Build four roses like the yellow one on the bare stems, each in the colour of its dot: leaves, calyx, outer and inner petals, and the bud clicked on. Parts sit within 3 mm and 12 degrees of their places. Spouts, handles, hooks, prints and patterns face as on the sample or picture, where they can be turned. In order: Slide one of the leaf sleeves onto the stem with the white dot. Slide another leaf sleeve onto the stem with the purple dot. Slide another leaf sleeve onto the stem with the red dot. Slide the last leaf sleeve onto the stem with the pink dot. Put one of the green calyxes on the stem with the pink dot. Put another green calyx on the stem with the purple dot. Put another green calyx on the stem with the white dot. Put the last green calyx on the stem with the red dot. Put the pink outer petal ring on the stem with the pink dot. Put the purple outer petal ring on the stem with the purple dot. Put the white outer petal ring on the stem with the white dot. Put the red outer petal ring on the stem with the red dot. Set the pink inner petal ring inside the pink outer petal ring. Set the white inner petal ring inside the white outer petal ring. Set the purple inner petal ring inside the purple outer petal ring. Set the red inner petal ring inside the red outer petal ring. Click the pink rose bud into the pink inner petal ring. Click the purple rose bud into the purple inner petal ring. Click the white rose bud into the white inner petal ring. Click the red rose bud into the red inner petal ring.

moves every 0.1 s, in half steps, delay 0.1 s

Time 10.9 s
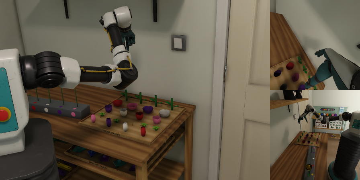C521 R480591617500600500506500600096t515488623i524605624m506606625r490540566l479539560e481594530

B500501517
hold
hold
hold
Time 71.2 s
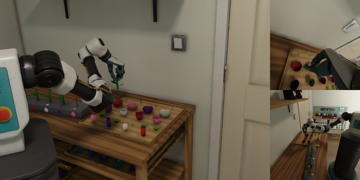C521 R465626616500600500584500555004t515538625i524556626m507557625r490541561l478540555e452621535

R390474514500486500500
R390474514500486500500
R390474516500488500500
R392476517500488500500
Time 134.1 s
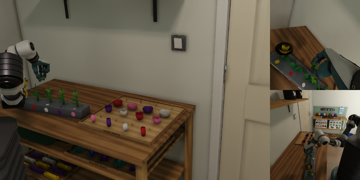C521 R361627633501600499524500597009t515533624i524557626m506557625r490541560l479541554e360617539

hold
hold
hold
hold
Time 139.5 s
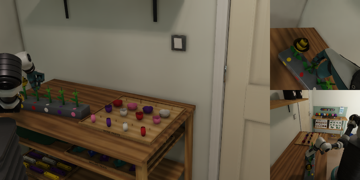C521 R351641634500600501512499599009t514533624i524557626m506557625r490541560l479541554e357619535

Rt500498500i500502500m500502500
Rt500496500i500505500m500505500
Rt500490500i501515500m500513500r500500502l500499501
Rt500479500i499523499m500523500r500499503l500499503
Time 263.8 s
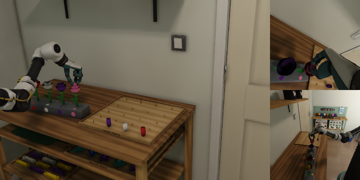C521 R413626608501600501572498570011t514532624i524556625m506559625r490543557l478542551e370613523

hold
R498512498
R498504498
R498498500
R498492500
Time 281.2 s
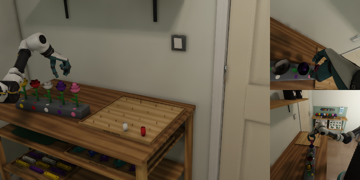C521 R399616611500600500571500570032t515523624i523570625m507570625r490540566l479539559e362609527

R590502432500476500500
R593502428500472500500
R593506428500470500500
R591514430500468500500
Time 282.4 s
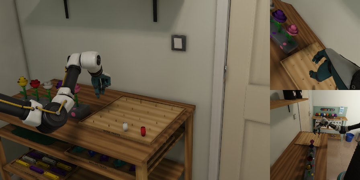C521 R452632573500600500516500599032t515523624i523570625m507570625r490540566l479539559e418615483

R584546435500472500500
R581544436500474500500
R572540443500478500500
R556542456500484500500
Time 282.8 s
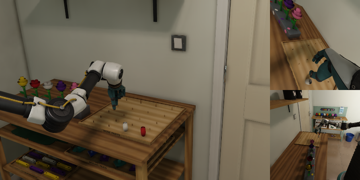C521 R470642560500600500496500600032t515523624i523570625m507570625r490540566l479539559e426607472

R535544469500490500500
R515534484
R504522490
R499508496
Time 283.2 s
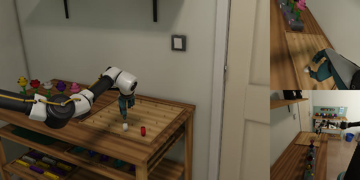C521 R479651554499600500488499599032t515523624i523570625m507570625r490540566l479539559e426605475

R496502497
hold
hold
hold
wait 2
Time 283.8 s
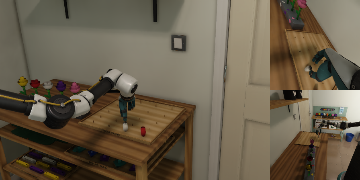C521 R479652553500600500488500599032t515523624i523570625m507570625r490540566l479539559e426605475

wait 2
R496506497
R496518497
R494526497
R496526497
R496518497
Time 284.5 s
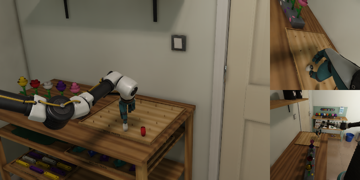C521 R479656553500600500488500599032t515523624i523570625m507570625r490540566l479539559e425606475

R496510497
hold
R496498497
hold
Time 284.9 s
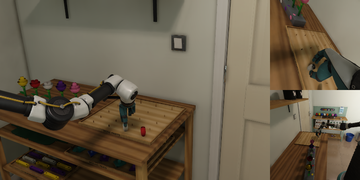C521 R479659553500600500488500599032t515523624i523570625m507570625r490540566l479539559e425607476

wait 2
Rt500504500i500496500m500495500
hold
Rt500504500i500496500m500495500
Rt500503500i500496500m500495500
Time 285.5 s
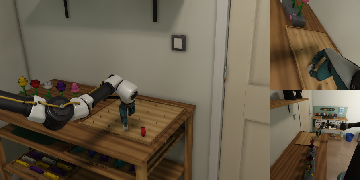C521 R479659553500600500488500599024t515527624i523566625m507566625r490540566l479539559e425607476

Rt500503500i500496500m500495500
Rt500503500i500496500m500495500
Rt500504500i500496500m500495500
Ri500496500m500495500
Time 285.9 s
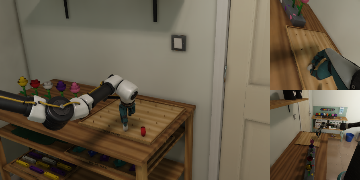C521 R479659553500600500488500599017t515529624i523562625m507560625r490540566l479539559e425607476

Rt499499500i500496500m500499500
Ri500495500
Ri500495500
Ri500497500
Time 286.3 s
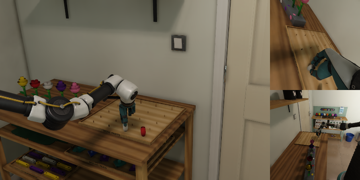C521 R479659553500600500488500599015t515528624i524557626m507559626r490540566l479539559e425607476

Rt501506499i500499499m500497499
Rt501507499r500500497l500500498
R496488497m500497499
R496474497i499498499r500500497l500500497
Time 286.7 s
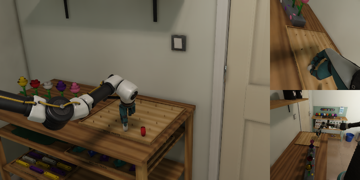C521 R479659553500600500488500599013t515530624i524557625m507558626r490540564l479539558e425607476

R494454499m499497499r500500497
R489436502m499496499l500501498
R474428512500504500500r500501498l500501498
R455430527500508500500
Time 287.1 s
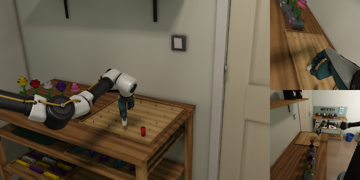C521 R478650554500600500488500599013t515530624i523557625m506558626r490540561l479540555e426606474

R434436542500512500500r500501499
R423440548500514500500
R416440553500516500500
R414440555500518500500t500507498i500497499m500497498r500500499
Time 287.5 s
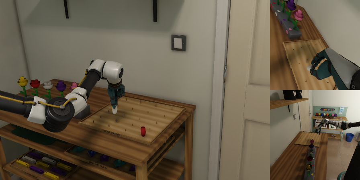C521 R463637564500600500498500600013t515530624i523557625m506558626r490541560l478541554e425608473

R414438555500522500500l500500499
R416440555500522500500t500508498i500496499m500496498r500501498l500500498
R416440555502524500500i499496499
R416440555500524500500l500501499
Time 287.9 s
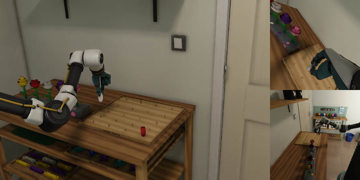C521 R449626574500600500511500599012t515530624i524557625m506558625r490542559l478541553e419613482

R416440553500524500500r500500499
R416440555500524500500
R416444553500524500500
R412450554500526500500
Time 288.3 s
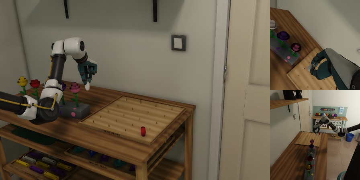C521 R432615585500600501529499596012t515530624i524557625m506558625r490542558l478541552e404616501

R410464556498526498500t499507498i500497499
R407480560498526498500t499506499m500496499l501499500
R405490561500524500500r500500501
R405496561500524500500l501499501
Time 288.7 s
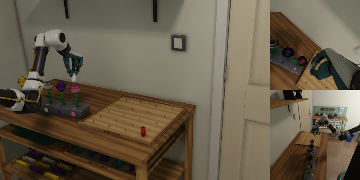C521 R414609597500600500545500589012t515530624i524557625m506558626r490542558l478541552e382614519

R407496562500522498500
R405496561500522498500t500506498l500500501
R405496561500520498500r500500501
R405498561500520500500
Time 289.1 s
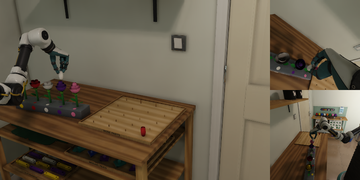C521 R395609610500600500559500581012t515530624i524557625m506558626r490542559l479540553e362608528

R409498558500516500500
R416502553502514500500
R430510543502510500500
R448526530502508500500
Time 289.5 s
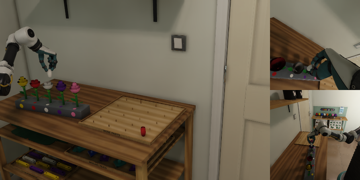C521 R377610622500600500567500574012t515530624i524557625m506558626r490542560l479540554e349598532

R469530517
R485526508500502500500
R494514501
hold
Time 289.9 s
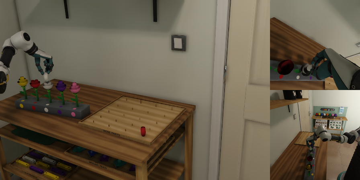C521 R372616625500600500570500572012t515530624i524557625m506558626r490542560l479540554e345596533

Rt501506499m500496498
hold
hold
hold
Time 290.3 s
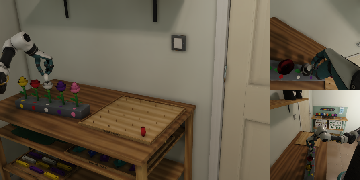C521 R372616625500600500570500572012t515530624i524557625m507558626r490542560l479540554e345596533

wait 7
R498498498
R502502498
R502504498
R500506498
R498508498
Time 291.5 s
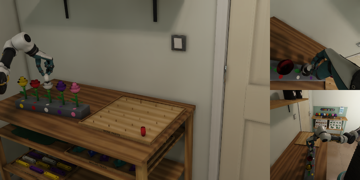C521 R373617625500600500569500572012t515530624i524557625m507558626r490542560l479540554e346596533

R498510498
R498510498
R496508497
R496508497
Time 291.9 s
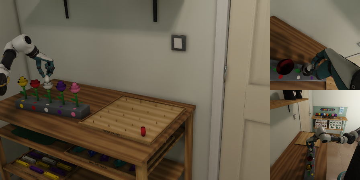C521 R373619625500600500569500572012t515530624i524557625m507558626r490542560l479540554e346598532

R496508497
R498508498
R498508498
R498508498
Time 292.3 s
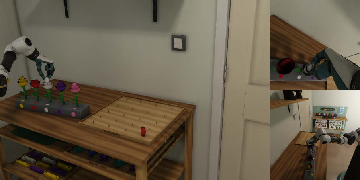C521 R373622625500600500569500572012t515530624i524557625m507558626r490542560l479540554e346599532

R498508498
R498508498
R496508497
R496506497
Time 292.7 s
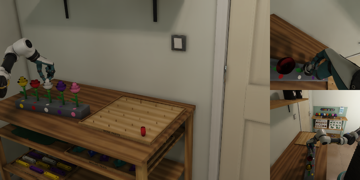C521 R373624625500600500569500572012t515530624i524557625m507558626r490542560l479540554e346600531

hold
hold
hold
R498506500t501508498i499497499
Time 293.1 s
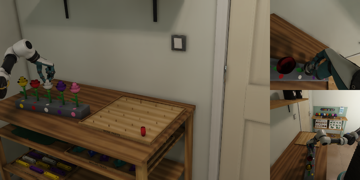C521 R373625625500600500569500572012t515530624i524557625m507558626r490542560l479540554e346600531

R498512500t501511497i499496499m499495497r499500499l500500499
R498516498t501512497m499494498r499501498l500501498
R498520498t501514496i499495498m500493497r500501497
R498520498t501515496i498494498m500493497
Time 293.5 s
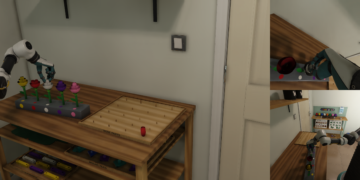C521 R372626625500600501569499572012t515530624i524556625m506557625r490542558l478541552e346600531

R498520498
R498520498498500500500l500500499
hold
Rr499500499
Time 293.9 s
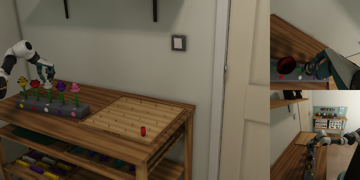C521 R373626625500600501570499572012t515530624i523556625m506557625r490543557l478541551e346601531

R498516498
R498508498
R498502498
R498494498
R498490498
hold
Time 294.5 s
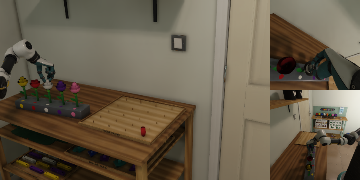C521 R372626625500600500570500572012t515530624i523556625m506557625r489543556l478541551e346600531

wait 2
Rt500508498i500497499m500496498
R498494498t500499500i500499500m500499500
Rt500498500i500502500m500502500
Rt500496500i500504500m500505500
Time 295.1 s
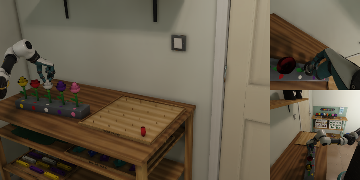C521 R372625625500600500570500572013t515529625i524557625m506558625r489543556l478541551e346601531

Rt500491500i500513500m500513500r500499502l500499501
Rr501497503l501497503
Rt500497500r500498506l501498505
Rt500501500m500502500r500499504
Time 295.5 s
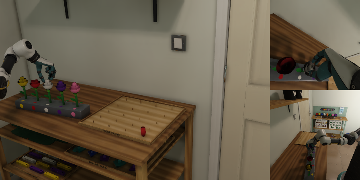C521 R373625625500600500570500572031t515522625i524567626m506568626r490541558l478540552e346600531

Rt500503500r500500503
Rr500500502l500501503
R498488498r500500502
R498474498r500500502l500500503
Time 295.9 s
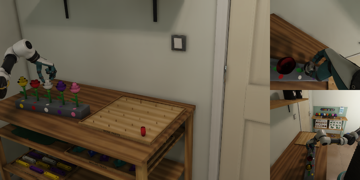C521 R373625625500600500570500572032t515523625i524570626m506571626r490540563l478539557e346600531

R503458494r500500502
R510450489r500500502
R528456476500502500500r500500502l501500501
R551472462500504500500
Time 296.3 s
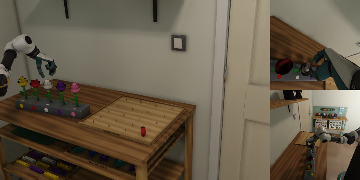C521 R374618624500600500570500572032t515523625i524570626m506570626r490540565l478539559e346598532

R571490449500506500500
R585498439500508500500
R592500434500508500500
R595502430498510500500
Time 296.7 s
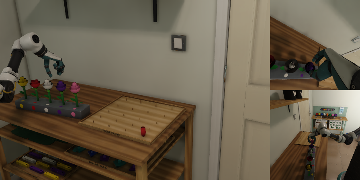C521 R390616614500600501573499568032t515523625i524570626m506570626r490540566l479539560e353605530

R592502432498510500500
R594500432500510500500
R594500432500512498500
R594502432500512500500
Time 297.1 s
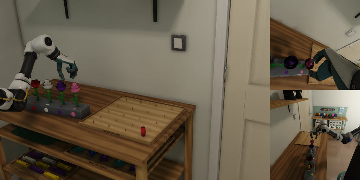C521 R412617599500600501578499562032t515523625i524570626m506570626r490540566l479539560e369615522

R594508434498512500500
R594514434500514500500
R592524434500514500500
R590528436500514500500
